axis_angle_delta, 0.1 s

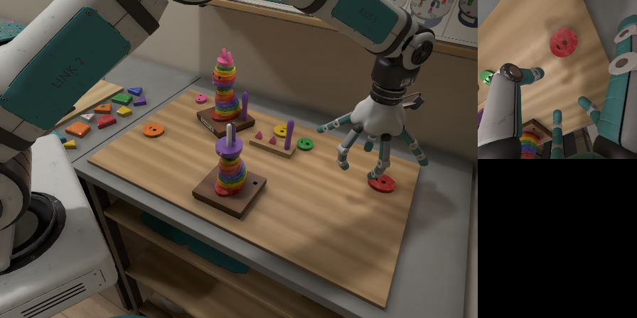R 701 -108 110, -1 0 -100, -90 -45 1, 80, tips 0 -48 146, 113 -37 129, 28 39 147, -28 39 147, -112 -36 130. Base. Camera 157 -409 570, 44 62 -65, 83 -56 3

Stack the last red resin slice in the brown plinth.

position: 4.0 -1.4 -2.8; rotation: -0.30 -0.22 -0.93 1.2; thumb: 0.0 0.0 0.0; index: 0.0 0.0 0.0; middle: -0.1 -0.1 0.0; ring: 0.0 0.0 0.0; little: -0.2 -0.1 -0.2
base: 0.0 0.0 0.0
